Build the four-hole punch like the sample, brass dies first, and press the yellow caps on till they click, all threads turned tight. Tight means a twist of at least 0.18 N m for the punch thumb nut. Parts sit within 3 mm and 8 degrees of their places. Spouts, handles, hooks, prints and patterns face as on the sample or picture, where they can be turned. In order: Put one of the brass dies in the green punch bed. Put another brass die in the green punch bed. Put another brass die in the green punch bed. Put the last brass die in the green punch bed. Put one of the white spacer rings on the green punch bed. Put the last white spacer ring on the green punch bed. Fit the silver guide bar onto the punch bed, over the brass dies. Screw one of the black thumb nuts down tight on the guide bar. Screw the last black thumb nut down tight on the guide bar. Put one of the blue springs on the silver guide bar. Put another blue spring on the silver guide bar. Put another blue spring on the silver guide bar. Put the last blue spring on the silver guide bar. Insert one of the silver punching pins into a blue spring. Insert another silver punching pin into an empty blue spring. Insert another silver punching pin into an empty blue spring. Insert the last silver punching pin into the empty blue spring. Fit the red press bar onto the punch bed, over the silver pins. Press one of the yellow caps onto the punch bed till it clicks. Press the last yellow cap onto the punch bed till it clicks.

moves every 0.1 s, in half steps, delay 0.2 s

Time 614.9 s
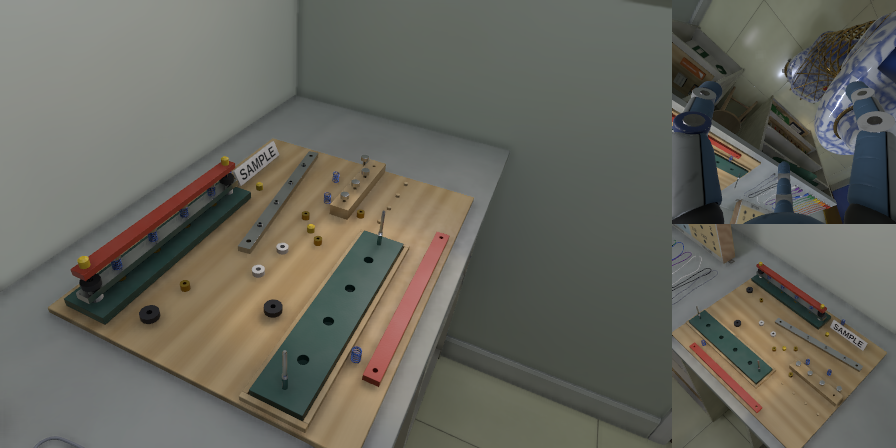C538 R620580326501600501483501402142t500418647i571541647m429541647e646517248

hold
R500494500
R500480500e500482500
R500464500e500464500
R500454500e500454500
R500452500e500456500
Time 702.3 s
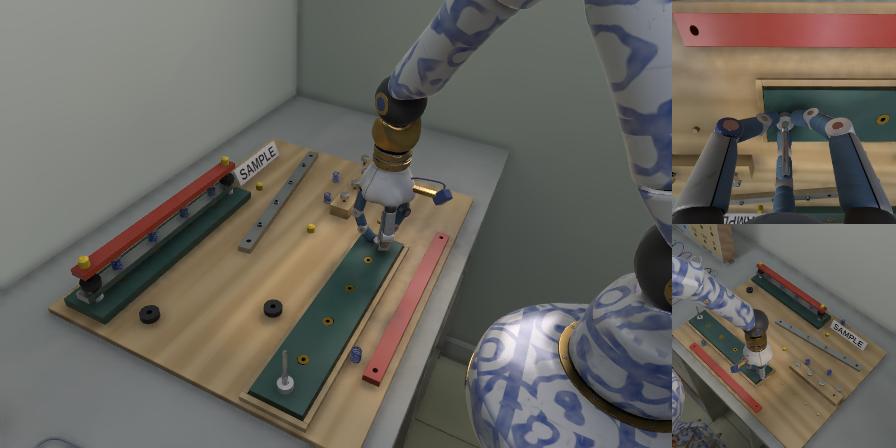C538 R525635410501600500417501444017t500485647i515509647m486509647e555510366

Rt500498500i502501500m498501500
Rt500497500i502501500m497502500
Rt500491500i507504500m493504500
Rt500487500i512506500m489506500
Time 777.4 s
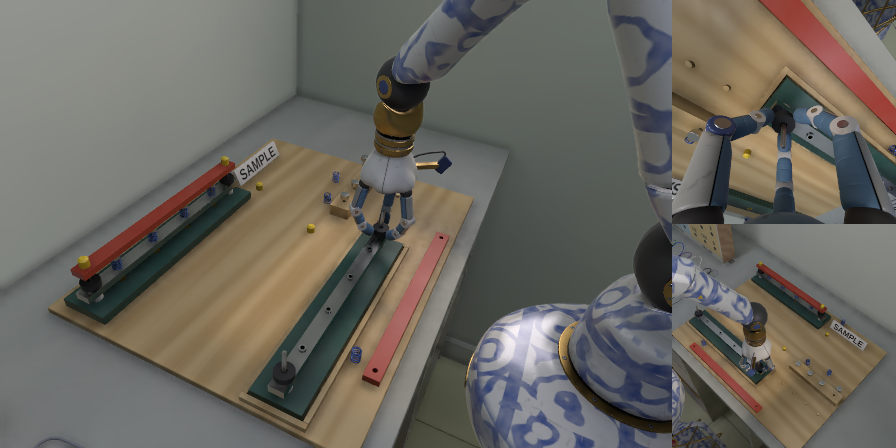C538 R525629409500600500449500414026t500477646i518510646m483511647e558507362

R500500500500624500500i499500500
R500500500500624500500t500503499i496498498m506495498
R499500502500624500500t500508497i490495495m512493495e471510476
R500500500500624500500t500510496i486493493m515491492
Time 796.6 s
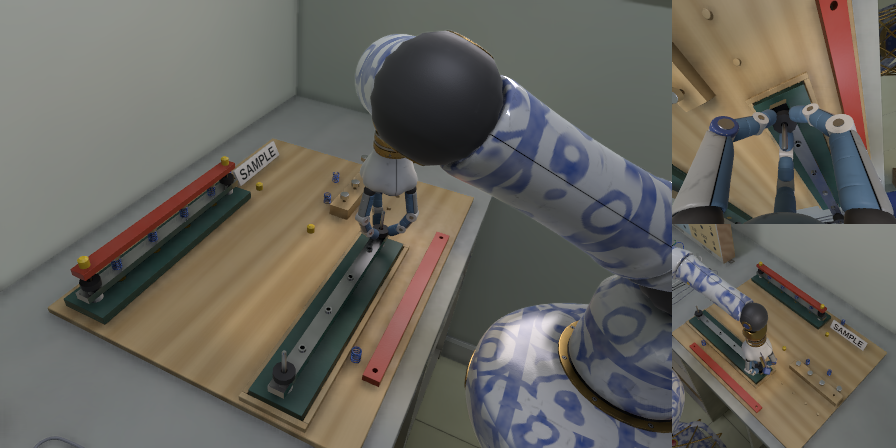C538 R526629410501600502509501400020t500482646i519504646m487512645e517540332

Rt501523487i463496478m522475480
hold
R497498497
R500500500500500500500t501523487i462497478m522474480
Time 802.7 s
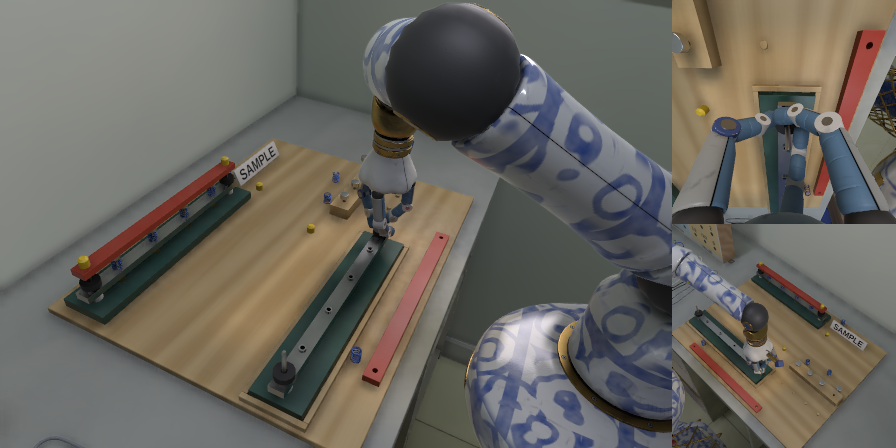C538 R525629410501600502543501410018t500485645i509488638m507520638e519537334

hold
Rt500520490i482505493m498486498
R500500494498500499500i482504493m499488498
Rt500517491i485505495m497490500
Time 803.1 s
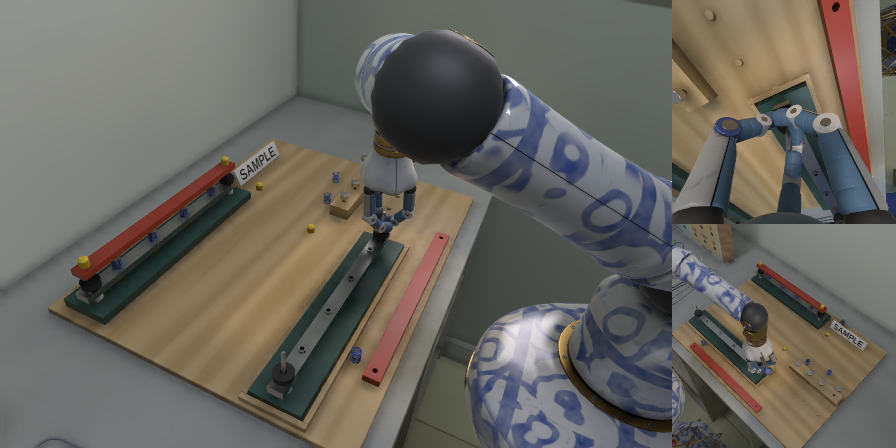C538 R526629410501600502515502401012t500486646i509489638m510509635e518539333

R500498494t500505496i496511501m486495505
R500496494t500492500i509518507m474502510
R500494494t500489500i514521507m471505510
R498492493t500488501i516524508m469505510
R497494492t500494501i513521505m473505507
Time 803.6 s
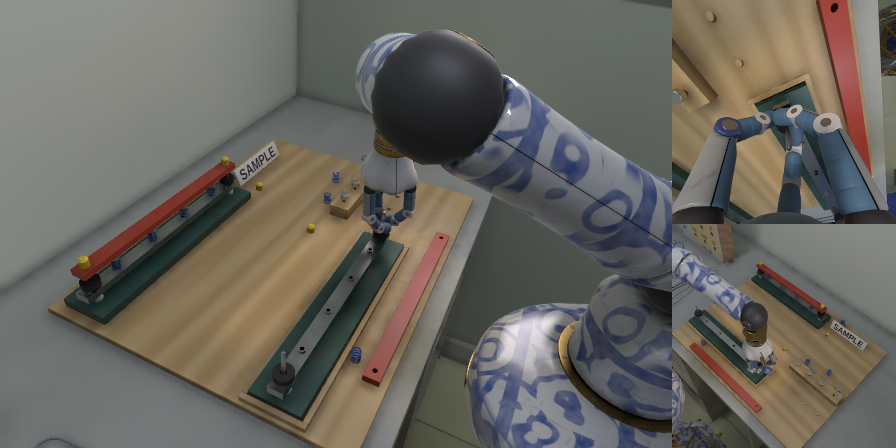C538 R526628410501600502514502401014t500482646i513493641m501512639e518539332

Ri505511502m476505506
R501498498t500501500i499502500m493499501
Ri496497499m504497499
Rm508497499
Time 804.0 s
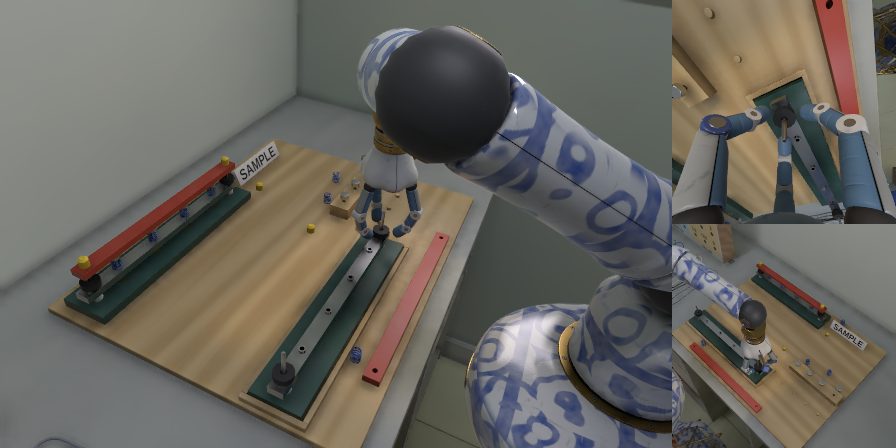C538 R525627409501600501514501401044t500474647i526516647m470516648e518538332

hold
hold
hold
R500502500500476500500
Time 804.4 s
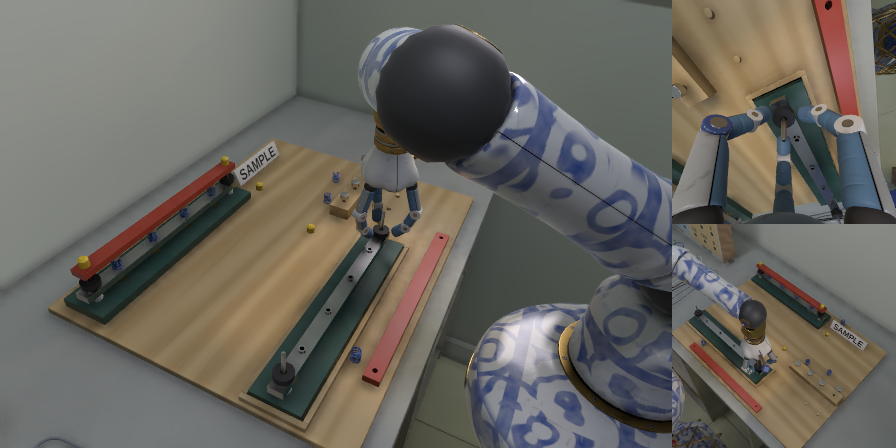C538 R526627409501600501515501401036t500474647i523513647m477513647e519538332

R500504500500450500500
R500506500500424500500e512480509
R500508500500406500500
R500508500500396500500
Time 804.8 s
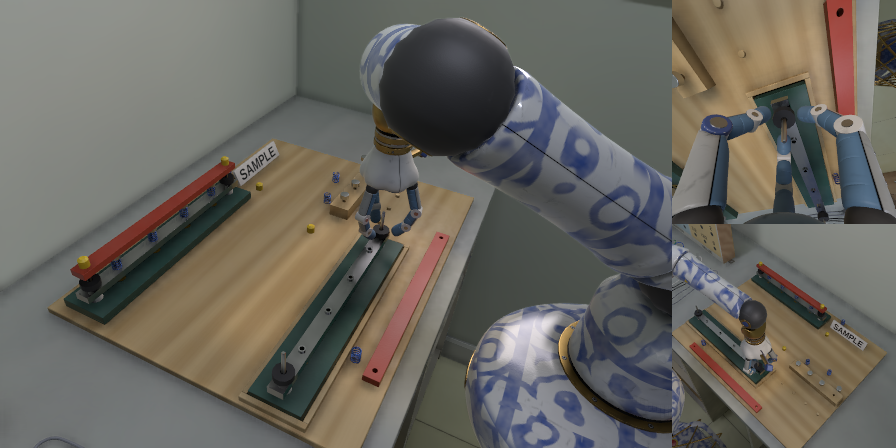C538 R526628409501600501537500407035t500474647i523513646m478513647e520535333

R502506501499396502500e520470516
R502504501499412502500
R500504500500434500500
R500502500502464501500
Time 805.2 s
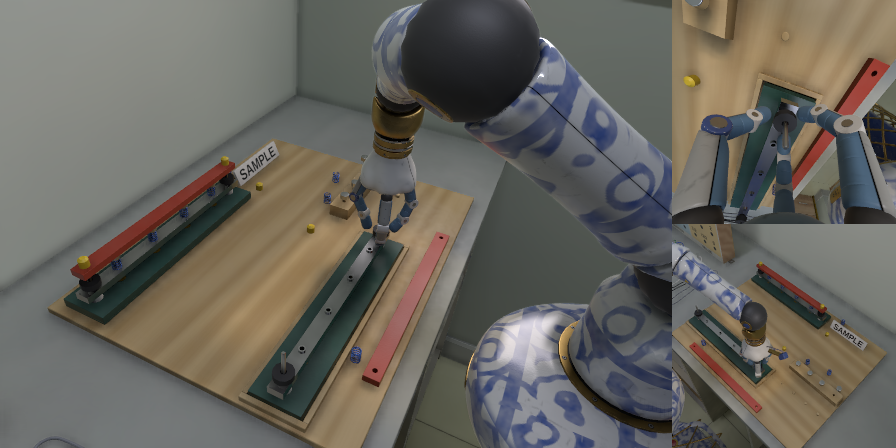C538 R526629409501600501589499455035t500474647i523513646m478513647e524530336

R500500500502486501500
R500498500500498500500
hold
R500500500
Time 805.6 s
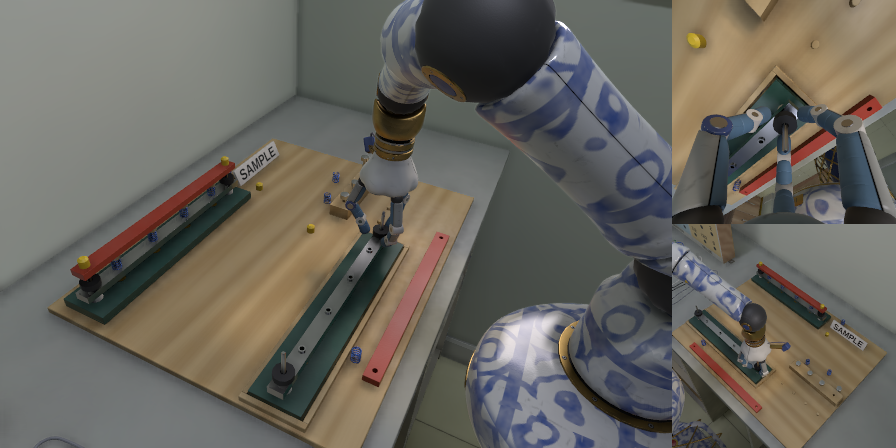C538 R526630409501600501597499477035t500474647i523513646m478513647e525528337

hold
hold
R501500503t500505500i496498500m505497500
R503500503
Rt500505500i496498500m505497500
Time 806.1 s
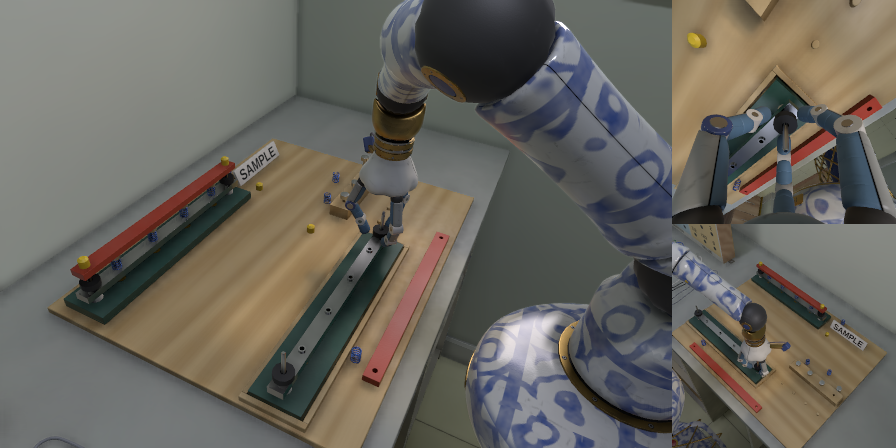C538 R526630409501600501597499476033t500476647i522512646m479512647e525528337

Rt500505500i496498500m505497500
Rt500501500i496498500m501499499
Rt500502500i499499500m503499499
Rt500510495i489493494m513492493
Rt500519490i479488487m523487486
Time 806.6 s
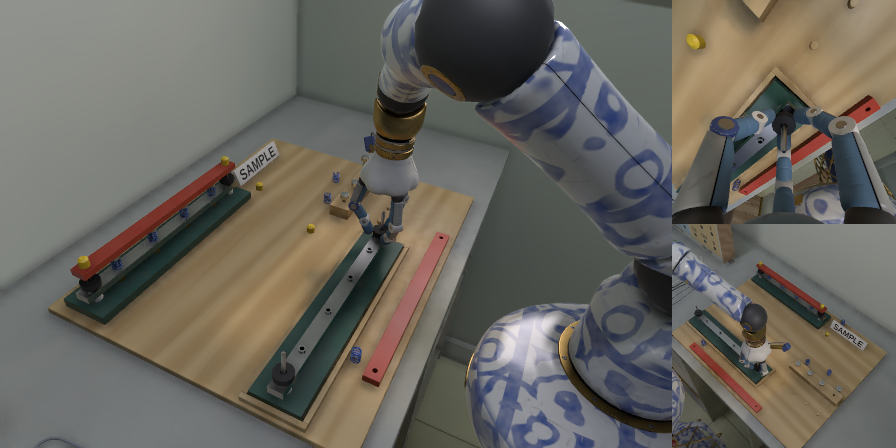C538 R526630409501600501597499476024t500480647i518510647m483510647e525528337

Rt500521489i476486484m526485483
Ri476487485
Rt500519490
Ri477488486
hold
R501496498
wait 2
R501496498500514500500t500523488i473487482m528482480
R501496498500530500500
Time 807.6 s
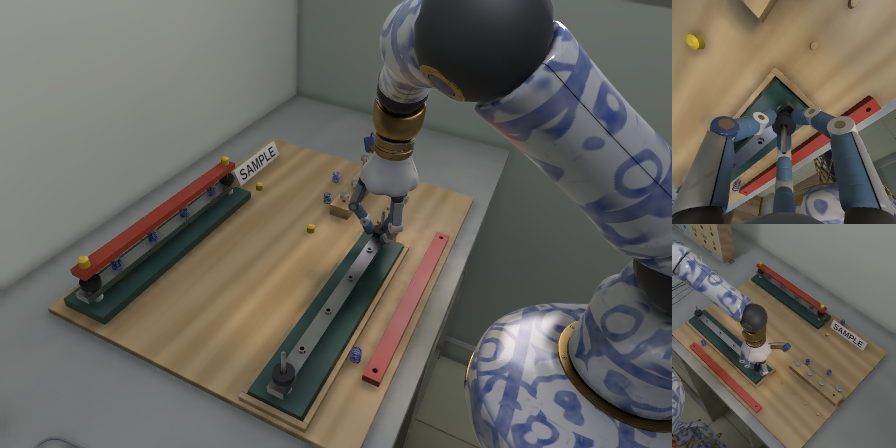C538 R526630409501600501597499476021t500482646i517509646m484509646e525528337

R501498498500538500500
R502498501500540500500i471489482
R502496501500540500500m525479480
R502496501500538500500i468493482
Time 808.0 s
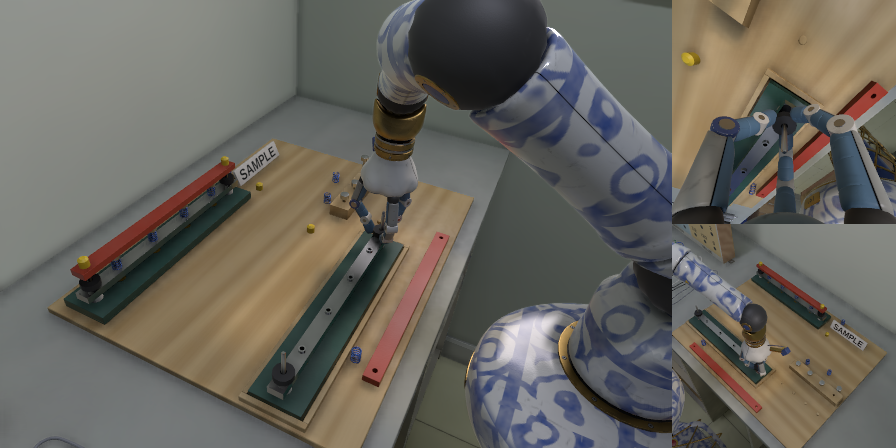C538 R526630409501600501589499454020t500482646i519505646m487512646e524530336

R502498501500530500500i468494481m523476480e490514492
R502498501500520500500
R502496501501514498500i468493481m520474481
R502498501500514500500
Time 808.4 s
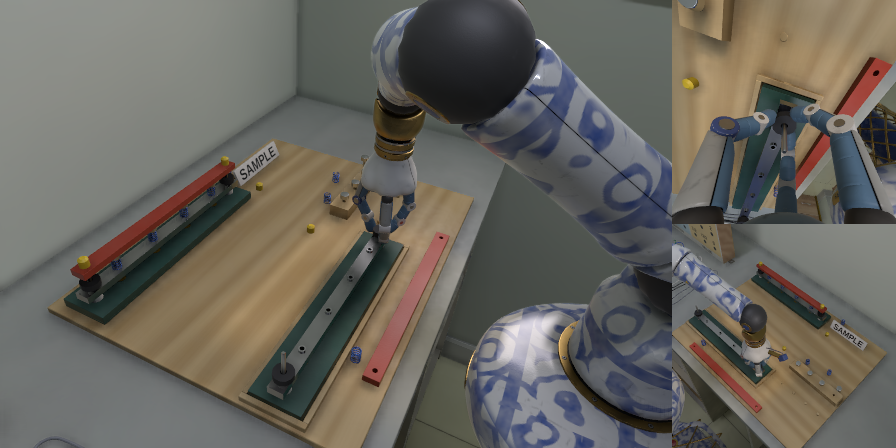C538 R526630409501600501577500437020t500482646i518507646m489513646e522532335

R502500501500498500500t500523487i468493481m519472481
hold
hold
Rt501523487i469494482m518471481
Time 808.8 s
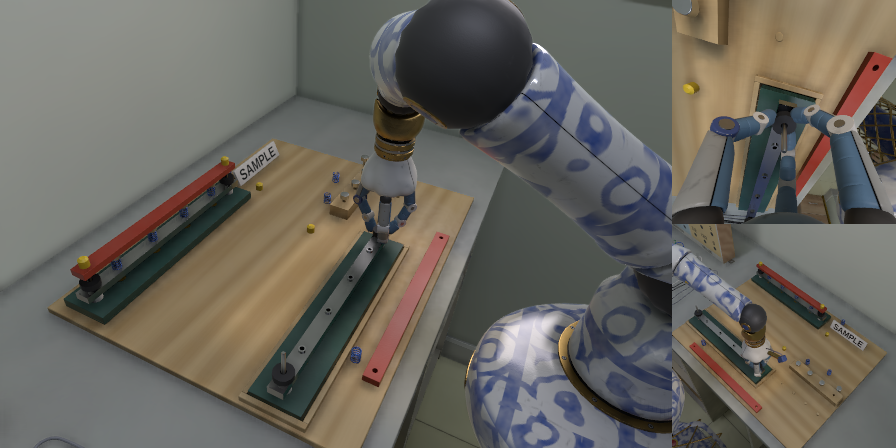C538 R526630409501600501577500436020t500482646i517507646m489513646e522532335

hold
Rt501517492i477493488m517480486
R501498503500500500500t500505498i493498497m504494497
R500498504500496500500t500499500i501499500m499500500
R502498505500494500500t500499500i501500500m499500500
R501498503500488500500t500498500i502500500m499500500
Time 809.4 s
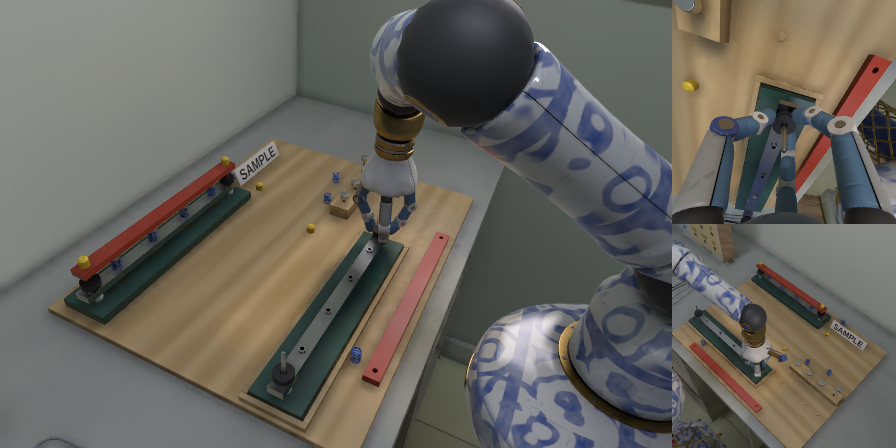C538 R526630409501600501578500437023t500480647i518509646m487515646e522532335

R502494501500466500500t500498500i502501500m499500500
R500490500500440500500t500496499i504502500m495501499
R500486500500412500500i503503500m493499499
R500484500500394500500m494498500e529464509
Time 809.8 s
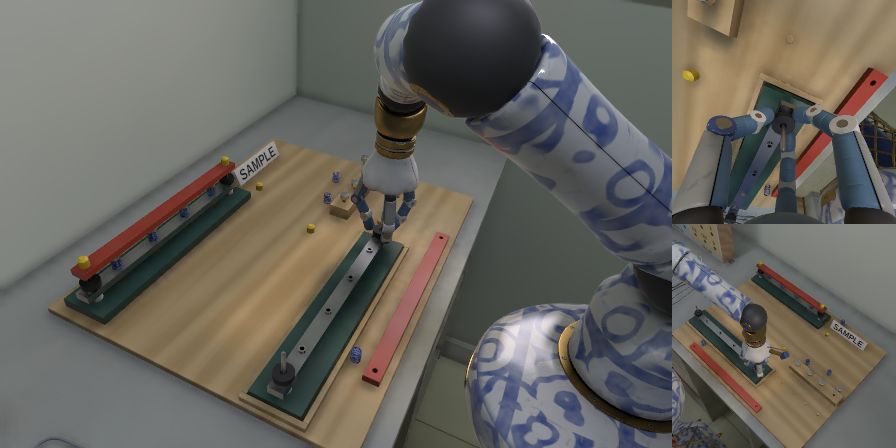C538 R526629410501600501591499458029t500477647i520510646m484515647e524529337

R500482500500386500500t500499500
R500482500500386500500
R500482500500386500500m499499500
R500482500500386500500
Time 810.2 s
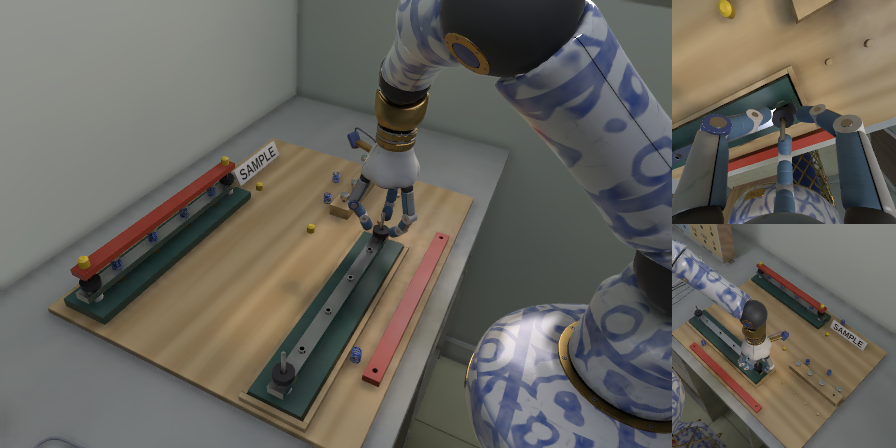C538 R526625410501600501594499534034t500475646i522512646m479514646e531521339

R500482500500384500500
R500482500500384500500e540468518
R500482500500386500500e539472517
R500482500500386500500e540472518
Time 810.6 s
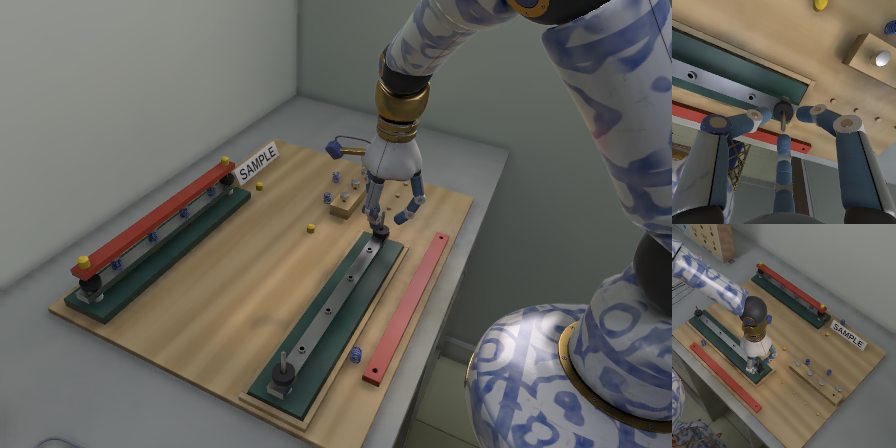C538 R526622410501600501538499592034t500475646i522512646m478513646e540513343

R502482501499384502500e542474518
R502482501499384502500
R500482500500384500500
R499482502501394498500
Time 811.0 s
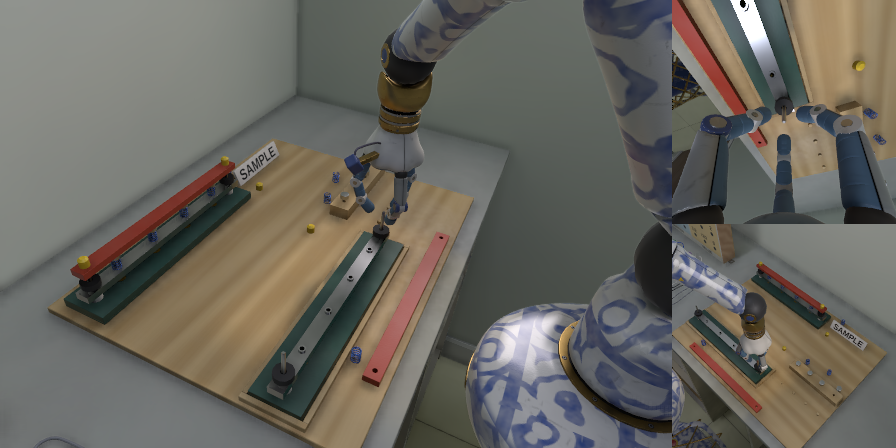C538 R526618409500600501458499591034t500475646i522512646m478513646e549508347

R500490500500436500500
hold
hold
R500500500500500500500
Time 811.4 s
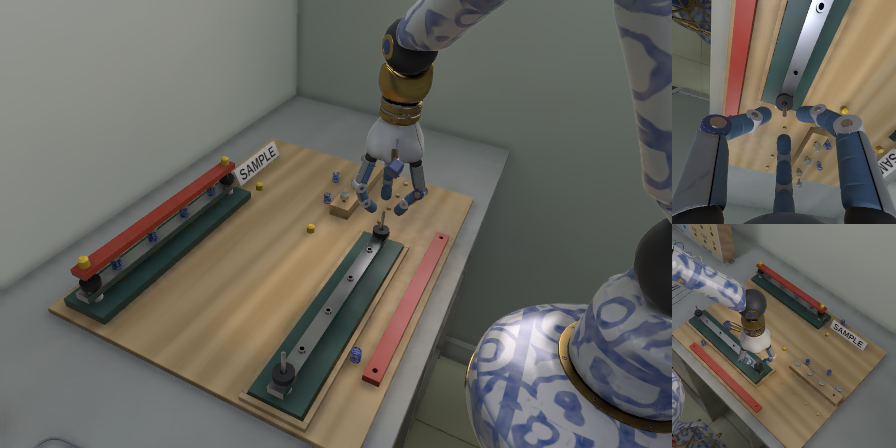C538 R526616409500600501420500560034t500475646i522512646m478513646e554505349

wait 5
R500502500
hold
hold
hold
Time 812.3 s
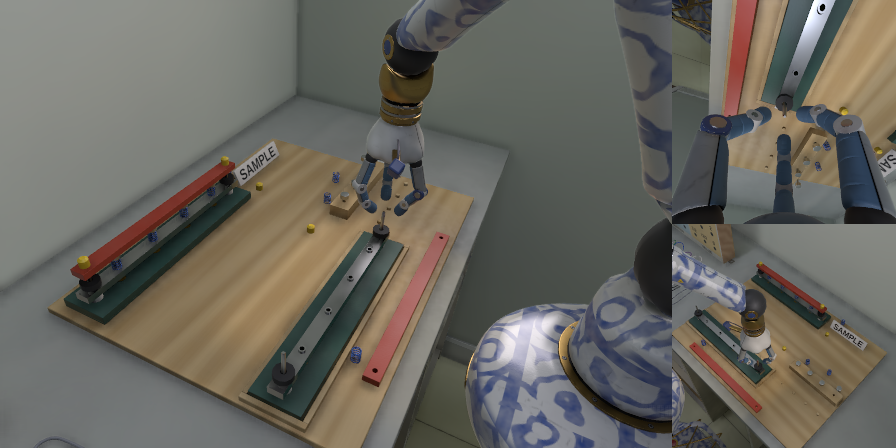C538 R526617409500600501420500560034t500475646i522512646m478513646e554506349

R493492519500490500500t500502500i498499500m502499500
R485488544500478500500t500504500i496499500m504498500
R477494577500460500500
R471504598500442500500t500504500i496498500m504498500
